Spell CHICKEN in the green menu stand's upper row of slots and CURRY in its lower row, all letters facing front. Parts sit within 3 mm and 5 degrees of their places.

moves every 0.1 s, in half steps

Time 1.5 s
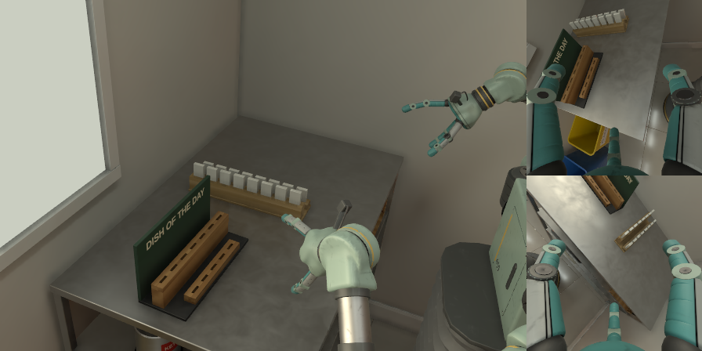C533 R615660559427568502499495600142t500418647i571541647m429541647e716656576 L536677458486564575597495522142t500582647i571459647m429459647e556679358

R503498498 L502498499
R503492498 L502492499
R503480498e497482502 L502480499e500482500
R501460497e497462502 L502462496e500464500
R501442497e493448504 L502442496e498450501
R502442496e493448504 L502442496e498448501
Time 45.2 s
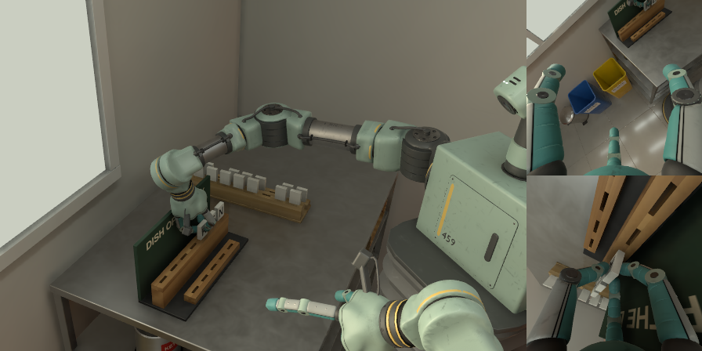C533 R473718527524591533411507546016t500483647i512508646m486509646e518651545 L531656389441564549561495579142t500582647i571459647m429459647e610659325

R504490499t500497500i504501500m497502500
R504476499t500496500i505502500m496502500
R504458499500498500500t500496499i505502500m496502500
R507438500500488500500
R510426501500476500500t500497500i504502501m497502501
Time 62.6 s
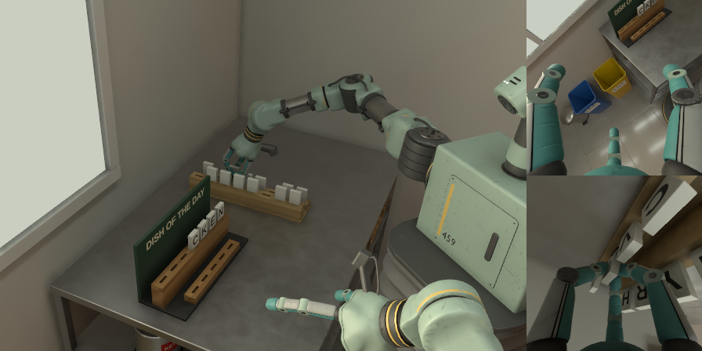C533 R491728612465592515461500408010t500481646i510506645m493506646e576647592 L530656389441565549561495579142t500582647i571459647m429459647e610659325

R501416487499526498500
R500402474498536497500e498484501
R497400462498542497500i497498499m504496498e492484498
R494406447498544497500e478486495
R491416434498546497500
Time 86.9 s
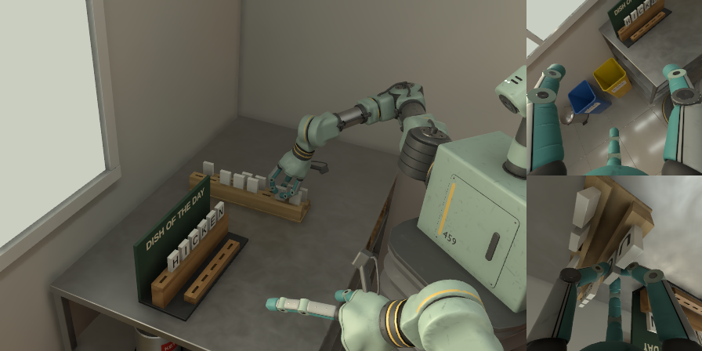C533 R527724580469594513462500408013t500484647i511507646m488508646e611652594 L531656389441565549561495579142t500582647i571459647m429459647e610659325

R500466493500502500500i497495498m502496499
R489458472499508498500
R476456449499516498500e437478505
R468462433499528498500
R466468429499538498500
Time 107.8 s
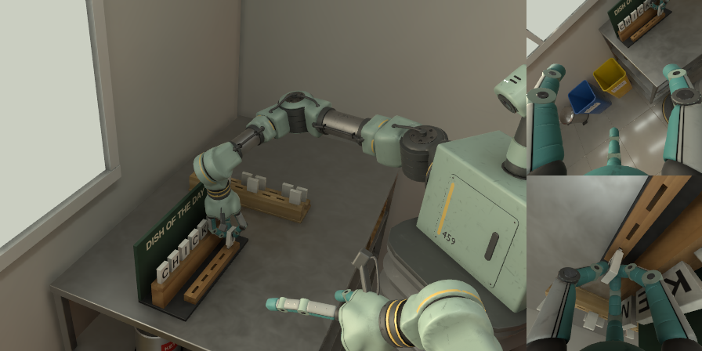C533 R492727533518597518410508543009t500482647i508506645m493506645e533652567 L531656389441564549561495579142t500582647i571459647m429459647e610660325

R500506493516502492500
R498506487521500491500
R498506487519500492500
R498506489512500497500
R501506494506500498500
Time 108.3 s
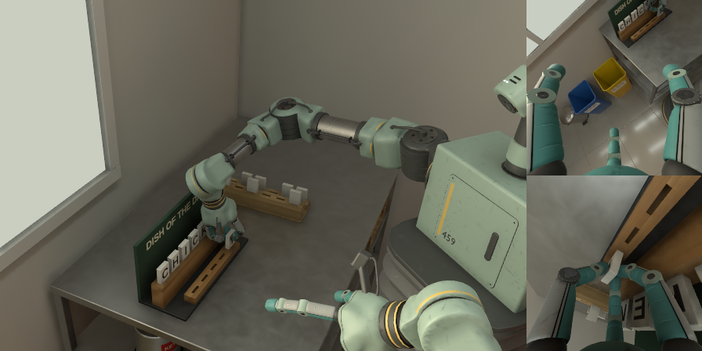C533 R491729531523593529411508544009t500482647i508506645m493506645e528654560 L530656389441565549561495579142t500582647i571459647m429459647e610660325

R502504499
R503502498
hold
hold
hold
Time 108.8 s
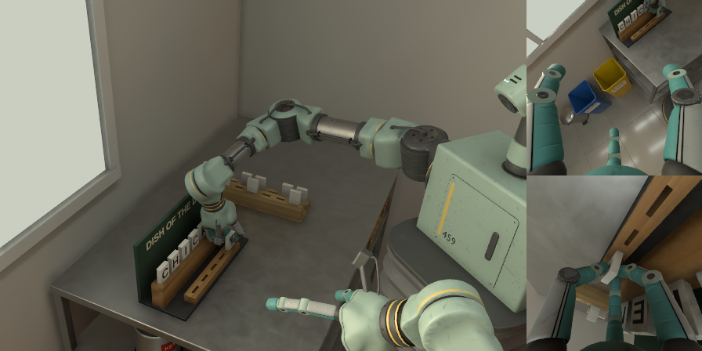C533 R491730531523593530411508544009t500482647i507506645m493506645e527655559 L531656389441564549561495579142t500582647i571459647m429459647e610659325

Rt500505498i498497499m502497498
R503496498t500501499i504500500m497500500
R504494499t500497499i510504501m490504501
R504490499t500496500i511505502m489505502
R504478499i511505502m489505501
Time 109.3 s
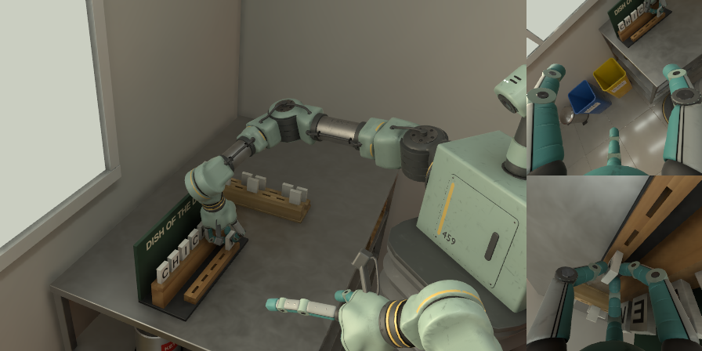C533 R491729531523593530411508544020t500479646i515509646m486509646e527654559 L530656389441565549561495579142t500582647i571459647m429459647e610660325

R504462499500498500500i505502501m495502501
R507448500500490500500
R510440505501480502500t500498500i502501500m498501500
R511438517501468502500
R510442530499460503500
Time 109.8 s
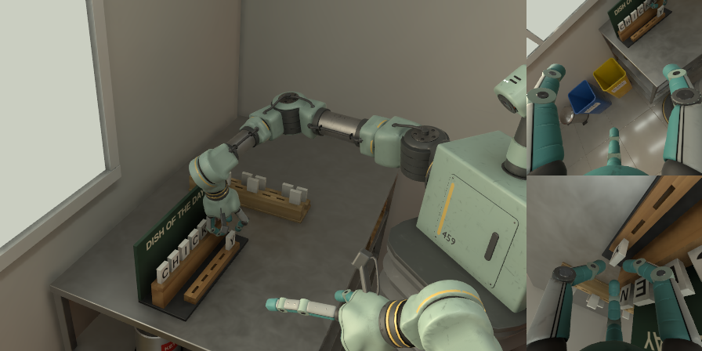C533 R492719532519593532406507535031t500477647i521512647m480512647e529650562 L530656389441564549561495579142t500582647i571459647m429459647e609659325

R508452538498458501500
R504462543498456501500
R502472547501456502500
R500478548501456502500
R499482550499456503500
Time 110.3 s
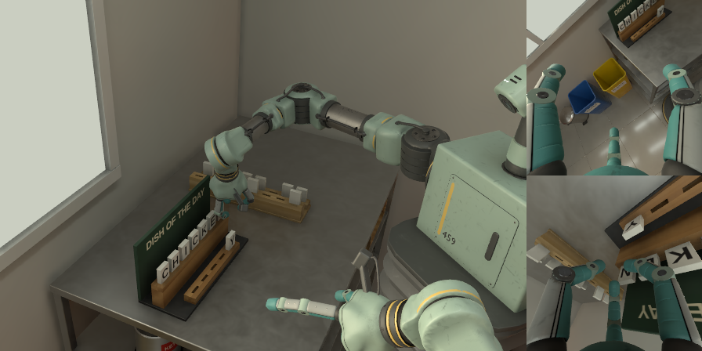C533 R492712542506593536400506501032t500476647i521512647m479512647e537647571 L531656389441564549561495579142t500582647i571459647m429459647e610660325

R499484553499456503500
R498488559499456503500
R495488563499456503500
R494490568499456503500
R495492573499456503500
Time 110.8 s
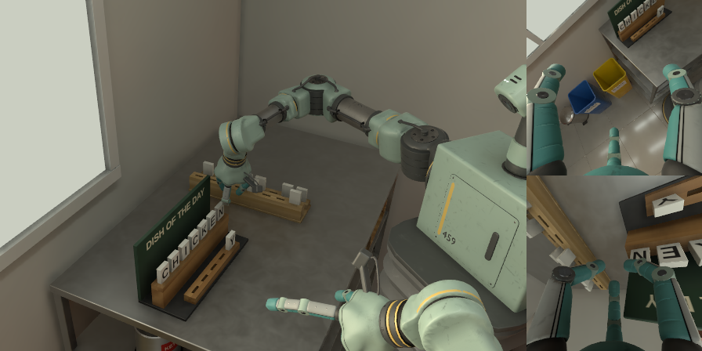C533 R490709555492593535405504468032t500476647i521512647m479512647e548644580 L531656389441564549561495579142t500582647i571459647m429459647e610660325

R493492574499456503500
R494492575499456503500
R493492574499456503500
R493494574501456502500
R494494571501454502500e549494523
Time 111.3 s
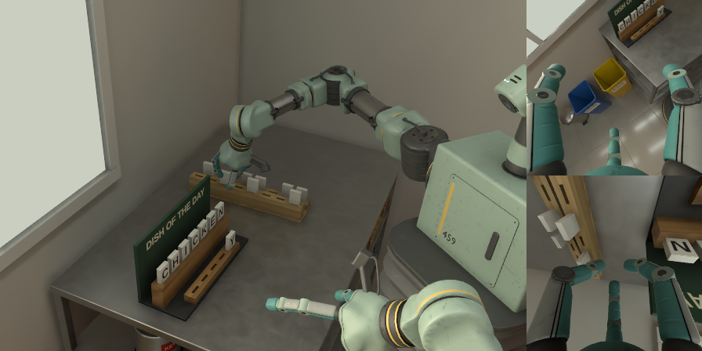C533 R488709570481593530419502441032t500476647i521512647m479512647e561640587 L531656389441564549561495579142t500582647i571459647m429459647e610660325

R494496568499454503500 Le501492497
R495496563499454503500
R495498558501456504500
R496498553501456504500
R496502548499458503500
